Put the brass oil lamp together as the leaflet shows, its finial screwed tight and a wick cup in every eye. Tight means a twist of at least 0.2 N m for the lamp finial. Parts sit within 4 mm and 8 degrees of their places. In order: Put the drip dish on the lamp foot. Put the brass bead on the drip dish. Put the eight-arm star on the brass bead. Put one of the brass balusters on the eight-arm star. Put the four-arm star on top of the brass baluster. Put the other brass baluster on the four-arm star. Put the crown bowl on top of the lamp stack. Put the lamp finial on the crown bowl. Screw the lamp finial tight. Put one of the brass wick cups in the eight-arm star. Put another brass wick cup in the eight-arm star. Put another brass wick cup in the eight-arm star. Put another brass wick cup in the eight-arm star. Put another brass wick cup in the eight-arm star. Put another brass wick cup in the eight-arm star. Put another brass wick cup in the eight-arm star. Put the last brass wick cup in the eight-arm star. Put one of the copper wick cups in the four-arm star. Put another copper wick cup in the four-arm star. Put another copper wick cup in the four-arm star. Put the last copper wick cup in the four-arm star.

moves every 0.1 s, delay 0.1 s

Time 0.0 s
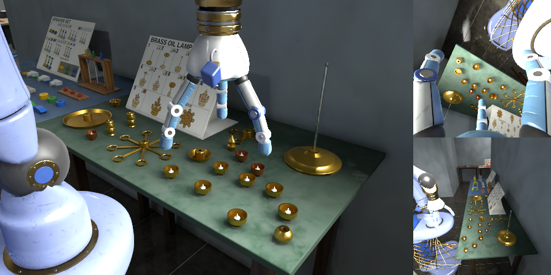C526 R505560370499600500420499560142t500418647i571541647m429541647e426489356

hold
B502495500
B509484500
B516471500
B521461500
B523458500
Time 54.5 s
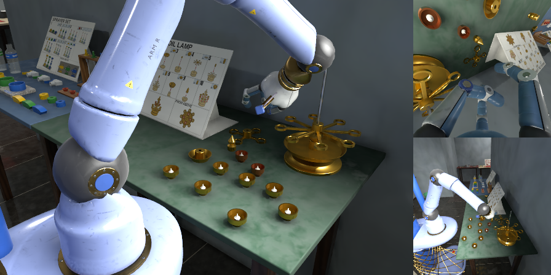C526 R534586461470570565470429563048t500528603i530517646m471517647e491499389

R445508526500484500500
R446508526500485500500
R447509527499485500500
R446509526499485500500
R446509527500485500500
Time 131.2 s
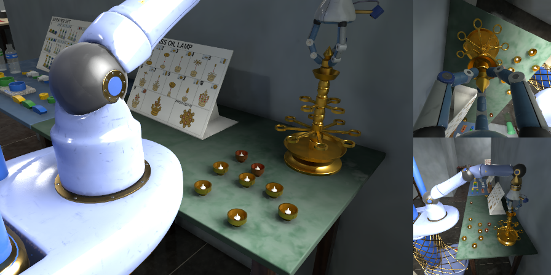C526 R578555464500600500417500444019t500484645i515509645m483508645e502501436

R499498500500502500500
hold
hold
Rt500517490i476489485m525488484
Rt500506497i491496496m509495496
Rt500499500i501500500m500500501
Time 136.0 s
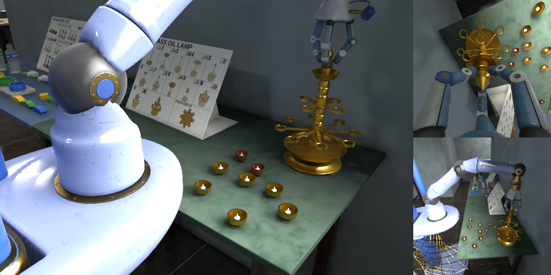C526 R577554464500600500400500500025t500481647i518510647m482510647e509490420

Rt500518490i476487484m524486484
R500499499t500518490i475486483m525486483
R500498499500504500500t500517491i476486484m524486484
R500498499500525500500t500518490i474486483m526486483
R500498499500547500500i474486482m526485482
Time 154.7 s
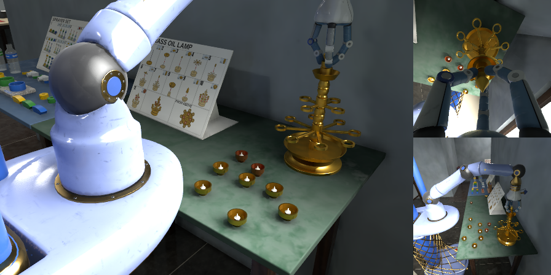C526 R577556464500600500562500422019t500483645i517504644m487513645e502496433

Rt501523486i464499479m523468474
hold
R498497499
Rt501524486i464500479m523467474
hold
Rt501524486i463501479m522466474
Rt501519489i469501484m520471479
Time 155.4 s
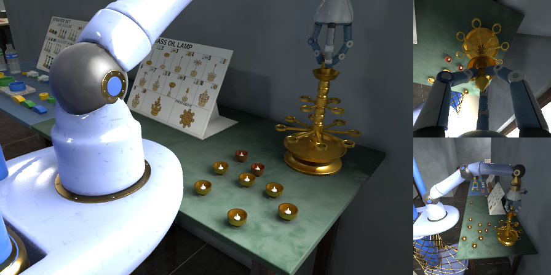C526 R577555464500600500562500421019t500483645i517505644m487512645e501496433

Rt500508496i489498495m510491494
Rt500501499i507492501m500502500
Rt500500499i519495507m499504500
Rt500500499i519495506m497504500
Rt500500499i517494505
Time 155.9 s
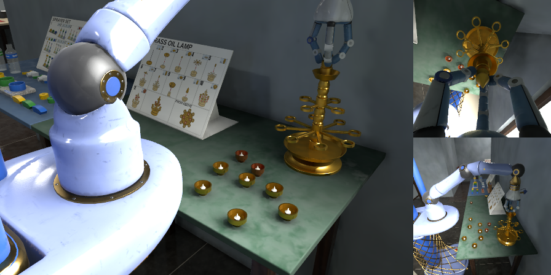C526 R577554463500600500561500421021t500479646i503516641m487512645e501496433

Rt500497500i515496504m493503501
Rt500494501i513498503m493501501
Ri511500502m493500501
R500500500i506501502
Ri500502500
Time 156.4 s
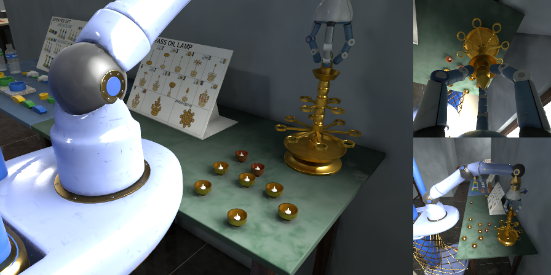C526 R577555464500600500561500421037t500474646i525511646m479514646e501496433

hold
hold
R500494500t500494500i504503500m494502500
R500487500t500491500i507505500m491504500
R500477499
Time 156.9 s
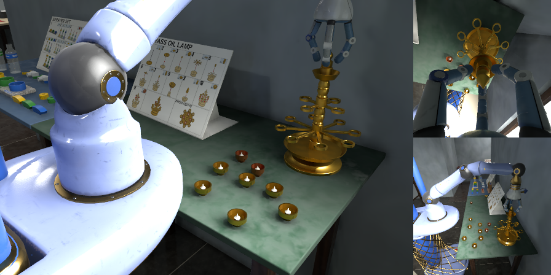C526 R577553464500600500561500421043t500470646i526514646m475515646e502496433

R499469498
R495468498
R488473497500499501500
R477485495500495501500
R466497492500491501500e459473505
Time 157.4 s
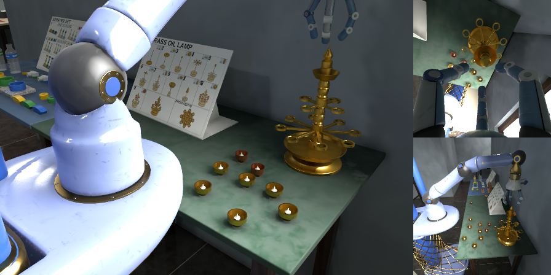C526 R574539463500600500562501422056t500464646i531518646m469518646e502493429

R456512490499483502500e452471503
R452524489498474503500
R453533490497468504500
R456538491496465504500
R459542491496463504500
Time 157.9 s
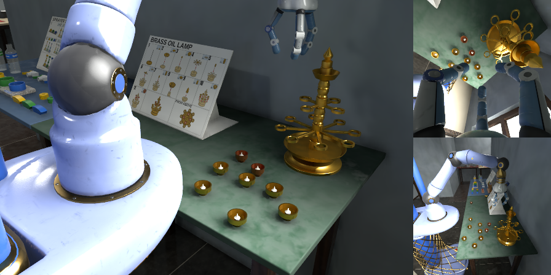C526 R550550458496600498589503455056t500464646i531518646m469518646e480478428

R461544492496462504500
R463545493495463503500
R464546493495463502500
R465547493495463502500e486501505
R466548493495463501500
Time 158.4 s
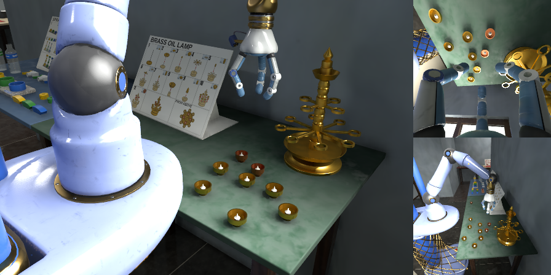C526 R530574453496599487597507522056t500464646i531518646m469518646e470473426

R467549494495463500500
R468548495496464500500
R472544495497471500500
R477539495498480499500
R484532495499489500500
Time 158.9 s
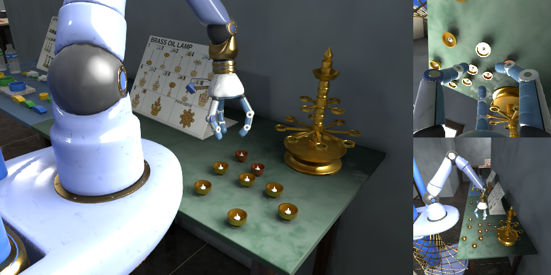C526 R513600449507598480567511574056t500464646i531518646m469518646e464477431

R490526496499494500500
R495518498
R498511500
R500505500
hold
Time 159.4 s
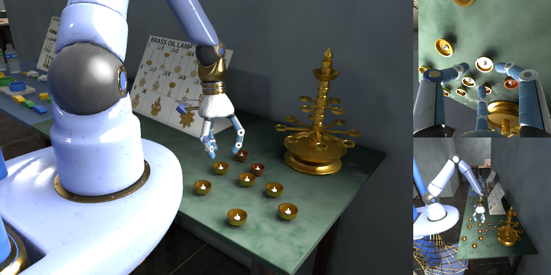C526 R510610448509597479560512579056t500464646i531518646m469518646e464482437

hold
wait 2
R500503499
R500508499
R501514499
R501518499
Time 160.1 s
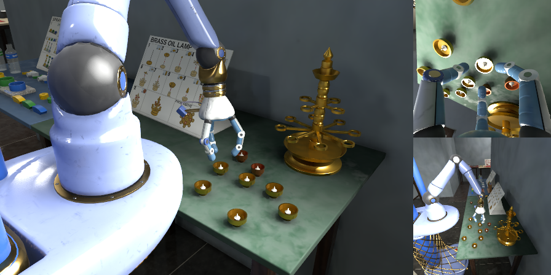C526 R510612448509597479560511579056t500464646i531518646m469518646e465483438

R500518499
R500515498
R500510499
R501506499
hold
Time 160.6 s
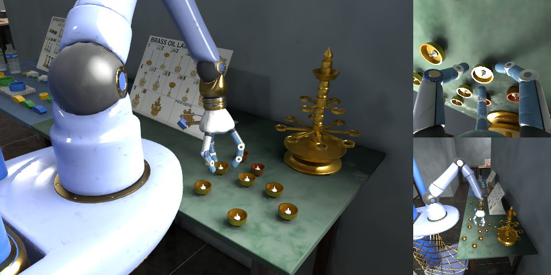C526 R510620447509597479561512579056t500464646i531518646m469518646e468489442

hold
hold
Rt500504500i496498500m504498500
hold
Rt500504500i496498500m504498500
Rt500504500i497498500m504498500
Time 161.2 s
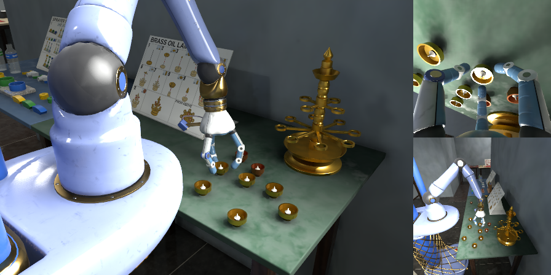C526 R510621447509597479561511579051t500467646i529517646m471517646e468489442

Rt500504500i497498500m504498500
Rt500504500i497498500m504498500
Rt500504500i497498500m504498500
Rt500504500i497498500m504498500
Rt500499500i500499500m500499500
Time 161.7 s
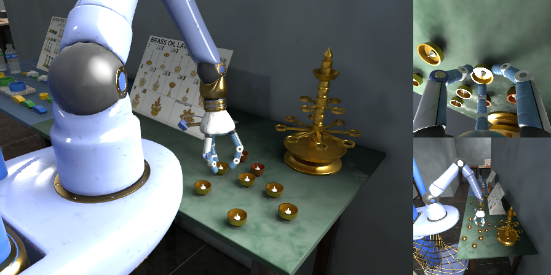C526 R510621447509597479561511579040t500473647i525515647m476514647e468489442

Rt500505498i493496497m507496497
Rt500511496i486492494m514492494
Rt500516494i481489491m519489491
R500497500
R500492500
R502482501500499500500
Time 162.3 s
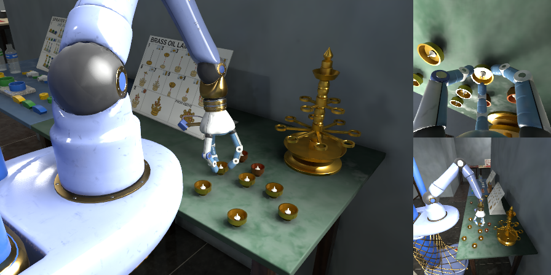C526 R510621447509597479561511579036t500475646i523513646m478513646e468489442

R505472503500496500500e491484488
R513464508500489500500e492481484
R523459514500479500500
R532458519499471500500
R538460523499467499500
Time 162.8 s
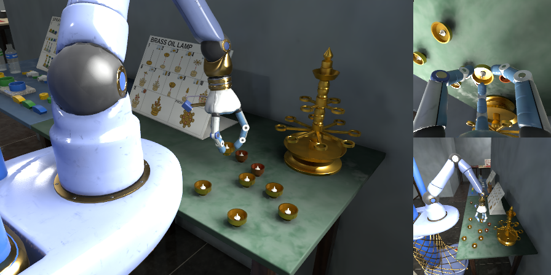C526 R516605451512598482546511588036t500475646i523513646m478513646e466480434

R541465525500465499500
R545470524500465499500
R546479522500469499500
R544489519500474499500
R538500513500481500500
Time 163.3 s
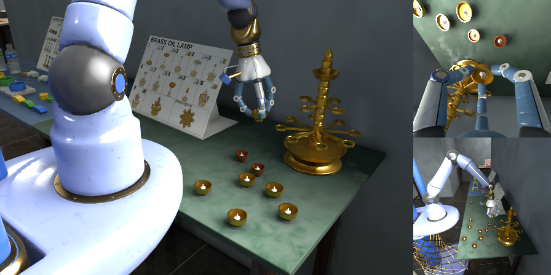C526 R536589463520598491491511599036t500475646i523513646m478513646e477476427

R529509507500489500500
R519513503
R510512501501499499500
R504507499
R501503499
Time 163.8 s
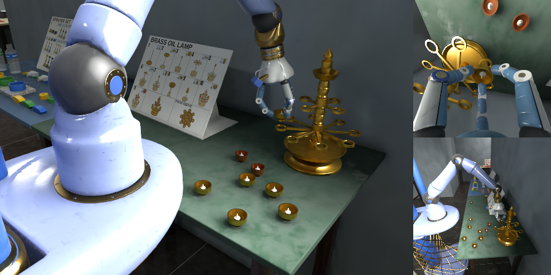C526 R552592468522598496468511594036t500475646i523513646m478513646e487482429

hold
hold
R499501500
R499503500
R499507500
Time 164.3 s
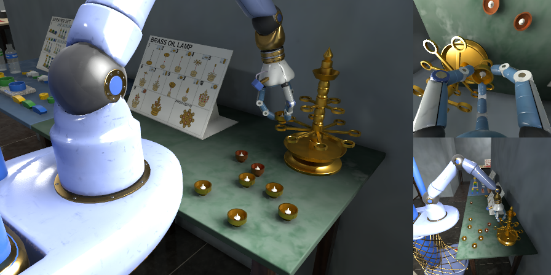C526 R552593468522597496468511594036t500475646i523513646m478513646e488482429

R499509500
R500510500i482491492m518491492
R500509500
R500507500
R500504499
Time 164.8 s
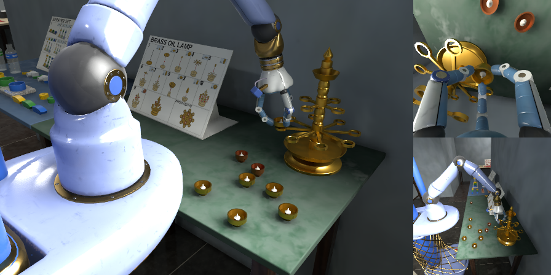C526 R552598468522597496468511594036t500475646i523514646m478513646e489485431

R500502499
hold
hold
Rt500510496i486493494m514492494
Rt500503499i495498499m505497499
Rt500499500i501500500m500501500
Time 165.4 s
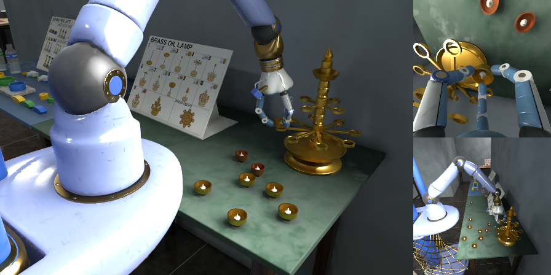C526 R552598468522597496468511594036t500475646i523514646m478513646e489485431

Rt500499500i501501500m499501500
Rt500499500i502501500
Rt500498500i502501500m499501500
Rt500494500i505503500m495503500
Rt500492500i506504500m493504499
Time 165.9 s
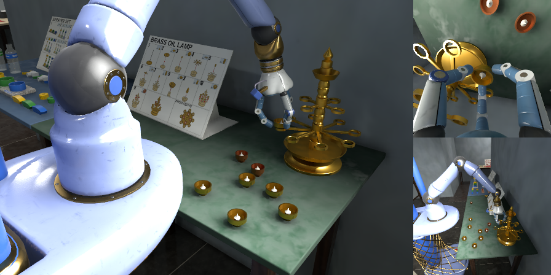C526 R552599468522597496468511594042t500472646i526515646m475515647e489485431

Ri504503501m494503500
hold
R500499500i501500500
R499494500
R496487500
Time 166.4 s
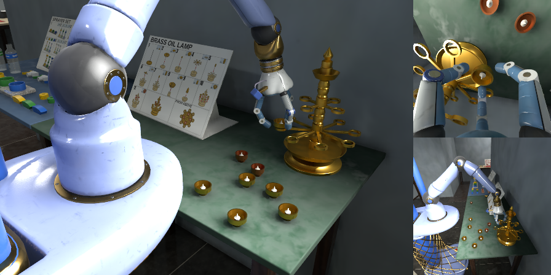C526 R552598468522597496468511594056t500465646i531518647m469518647e489485431

R491479500500501500500
R484474498500502500500
R470477493500507500500e473481492
R456484489500512500500
R446494486499518501500
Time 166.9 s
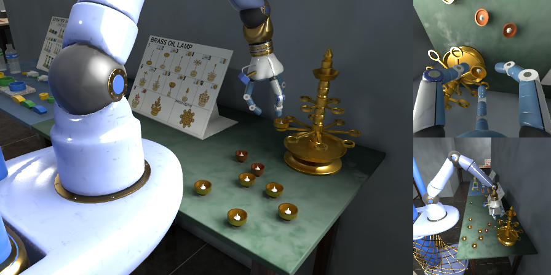C526 R542587466522597495475510596056t500465646i531518646m469518647e481478427

R443502483499523501500
R442507482500525501500
R441510481500525501500
R441513481499525501500
R442516481499525501500
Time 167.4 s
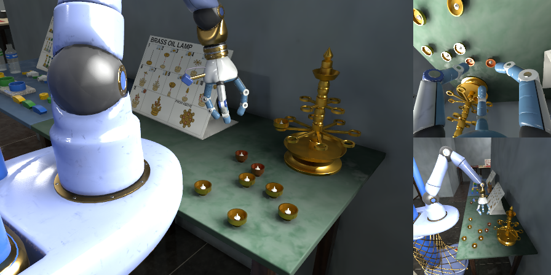C526 R512589456518598487516510598056t500465646i531518646m469518647e463470423

R444519481499525501500
R446521481500525501500e474504503
R451524484500521501500
R459526486500516501500
R472526489500510501500
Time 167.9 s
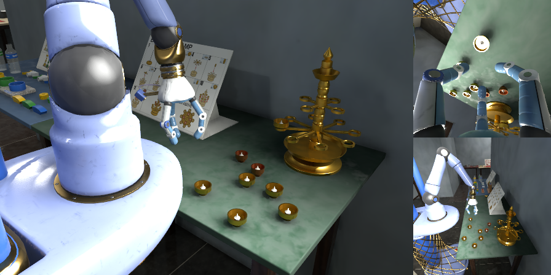C526 R483600446511597480555510583056t500465646i531518646m469518647e449471423

R483524492500505501500
R492518496
R497511498
R499505499
R500502500500500501500
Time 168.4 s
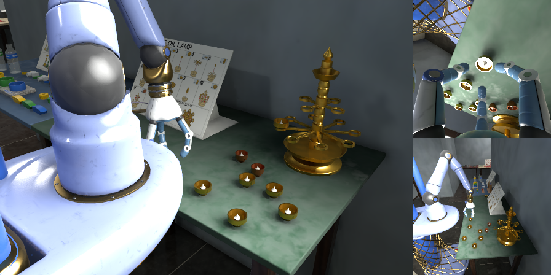C526 R477610443509597479560511579056t500465646i531518646m469518647e446476429

hold
hold
R501503500
R501507500
R502514500
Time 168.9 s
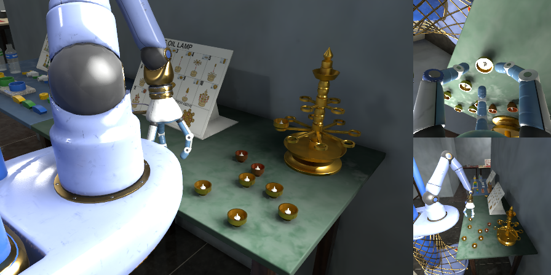C526 R477611443509597479560511579056t500465646i531518646m469518647e446477430

R502519499
R502519498
R501515499
R500510499
R500506499
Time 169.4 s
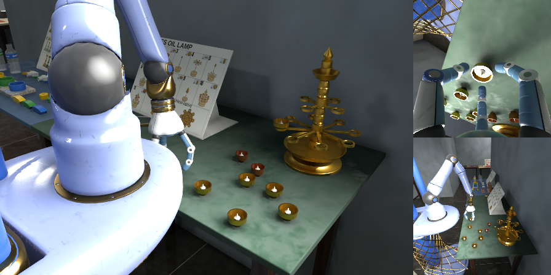C526 R478620443509597479560512579056t500465646i531518646m469518647e449483437

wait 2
R500500500
hold
Rt500502500i498499500m502499500
Rt500504500i496498500m504498500
Rm504498500
Rt500504500i497498500m504498500
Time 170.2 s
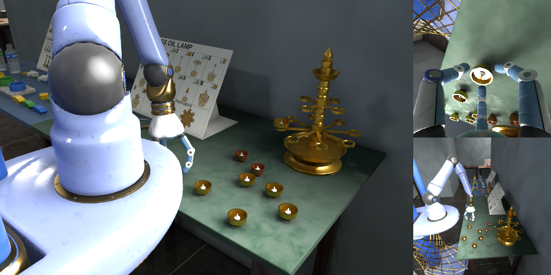C526 R478621443509597479560511579052t500466646i529517646m470517647e449484438

Rt500504500i497498500m504498500
Rt500504500i497498500m504498500
Rt500504500i497498500m504498500
Rt500504500i497498500m504498500
Rt500499500i497498500m504497500
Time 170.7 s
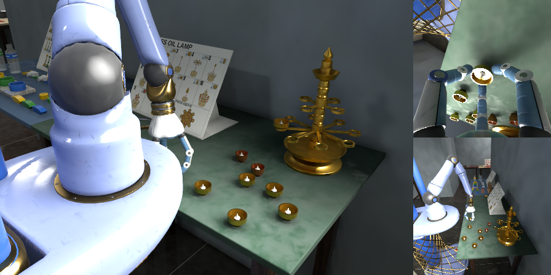C526 R478621443509597479560511579040t500473646i525514646m476514647e449484438

Rt500502499i496498499m504497498
Rt500509497i489494496m511493495
Rt500515494i483491492m518491491
R500499500t500515494i482490491m518490491
R500495500
R501489500
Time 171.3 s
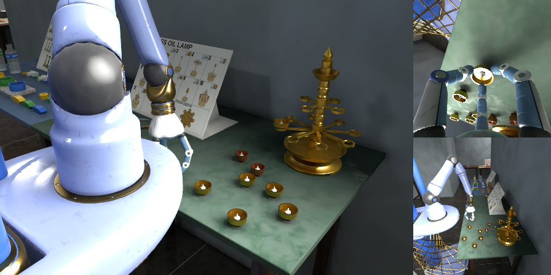C526 R478621443509597479560511579036t500475646i523513646m478513646e449484438

R504479501
R509471505500499500500
R520467512500498500500
R533468519500496499500
R542471524499493499500
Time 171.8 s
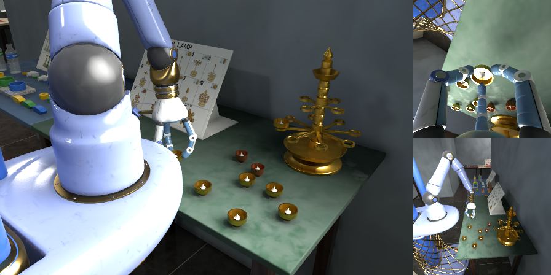C526 R482609445509598480559511580036t500475646i523513646m478513646e450476430

R545475527499492499500
R547478528500491499500e517505506
R547480528500491500500e518507509
R547481528500491500500
R548483528500491499500
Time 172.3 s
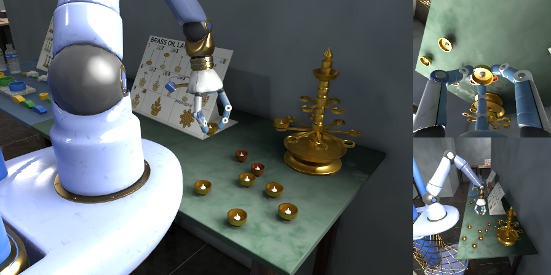C526 R506596460511598481547512588036t500475646i523513646m478513646e459476431

R548483528500491499500
R548484527500490499500
R549486526501491499500
R550488526501491499500
R550491524501491499500
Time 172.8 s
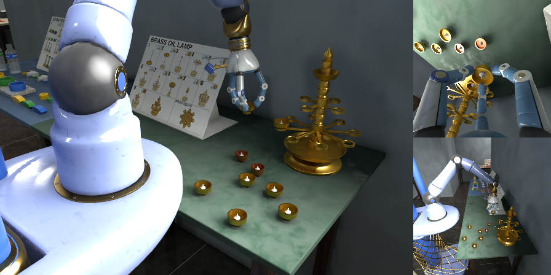C526 R532587475514597483531512594036t500475646i523513646m478513646e473484437

R550495522501492499500
R547502516501494499500
R541508510500496499500
R529514504500497499500
R519516498
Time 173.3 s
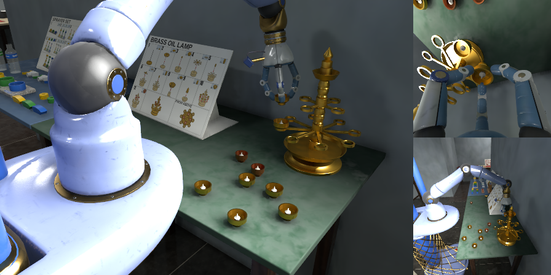C526 R557587485516597485519512597036t500475646i523513646m478513646e490499442

R510514496
R505509496
R501505498501500500500
hold
hold
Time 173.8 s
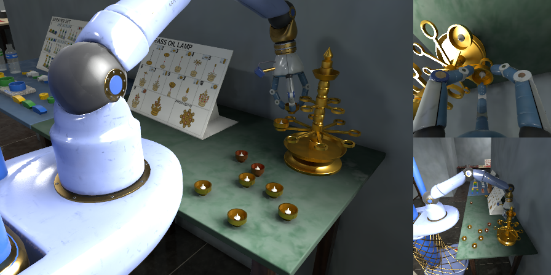C526 R563593484517597485518511598036t500475646i523513646m478513646e495503442

hold
R499501501
R499503501
R499507501
R499510501
R500511500
